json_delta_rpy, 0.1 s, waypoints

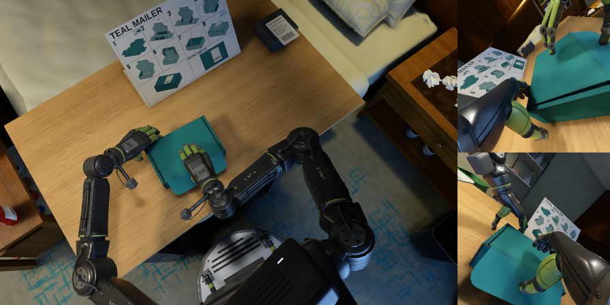R 469 4 88, 47 1 -88, 88 2 47, 82, tips 16 -4 124, 21 93 126, 4 93 125, -12 94 122, -27 92 108. L 601 96 47, 14 -22 -96, -33 91 -26, 85, tips 15 3 124, 20 -98 125, 4 -96 125, -13 -97 121, -28 -97 106. Base. Camera 155 45 1125, 26 -15 -95, -49 -87 1

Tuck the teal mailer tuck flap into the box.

{"right": {"position": {"x": 7.5, "y": -1.1, "z": 5.5}, "rotation": {"roll": -0.1, "pitch": -2.6, "yaw": -0.6}, "grip": 0.70, "thumb": {"thumb_x": 0.0, "thumb_y": 8.1, "thumb_z": 1.0}, "index": {"index_x": -0.1, "index_y": -0.6, "index_z": 0.0}, "middle": {"middle_x": 0.0, "middle_y": 0.1, "middle_z": 0.0}, "ring": {"ring_x": 0.0, "ring_y": 0.2, "ring_z": 0.0}, "little": {"little_x": -0.6, "little_y": 2.4, "little_z": -0.8}}, "left": {"position": {"x": -2.1, "y": -1.3, "z": -1.0}, "rotation": {"roll": 0.1, "pitch": -0.1, "yaw": 0.1}, "thumb": {"thumb_x": 0.1, "thumb_y": -0.3, "thumb_z": -0.2}, "index": {"index_x": 2.5, "index_y": 0.7, "index_z": 0.8}, "middle": {"middle_x": 0.1, "middle_y": 0.6, "middle_z": -0.4}, "little": {"little_x": -0.3, "little_y": -0.2, "little_z": 0.3}}, "base": {"forward": 0.2, "left": 0.1, "turn_left": 0.0}}
